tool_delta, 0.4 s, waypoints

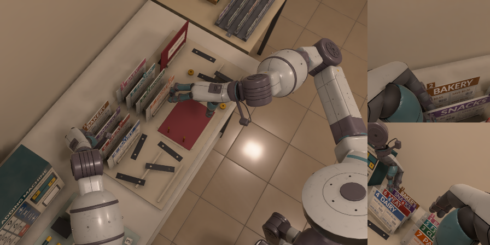R 125 1148 585, -32 94 9, -91 -34 24, 119, tips 21 -14 152, 30 130 154, 6 130 154. L -209 1270 494, 30 89 34, 85 -9 -52, 1, tips 22 -47 153, 30 -68 155, 6 -70 154. Base. Camera 1386, 8 91 41, 100 -9 0

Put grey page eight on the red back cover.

R513506501496501499500t500500500i500500500m500500500 L536507431500500500499t501490497i500508497m500504498 B500500500
